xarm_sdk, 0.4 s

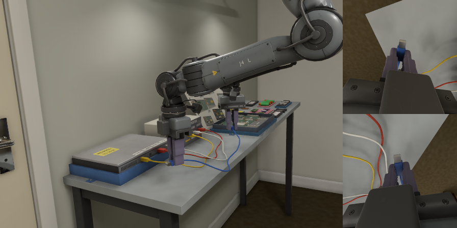R 244 -163 87, 0 0 -100, -81 -59 0, 14. L 245 248 88, 0 0 -100, 89 -46 0, 14. Base. Camera -188 931 374, 53 -82 -19, -84 -53 -6
right.set_servo_cartesian([243.8, -162.8, 86.6, -179.9, 0.2, -53.8])
right.set_gripper_position(127)
left.set_servo_cartesian([244.9, 248.4, 87.9, -179.7, -0.1, 62.6])
left.set_gripper_position(127)
base.move(0.0, 0.0, 0.0)

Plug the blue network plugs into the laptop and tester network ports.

right.set_servo_cartesian([296.4, -121.8, 88.5, -180.0, -0.2, -31.8])
right.set_gripper_position(0)
left.set_servo_cartesian([295.3, 197.8, 88.7, -180.1, 0.1, 37.3])
left.set_gripper_position(0)
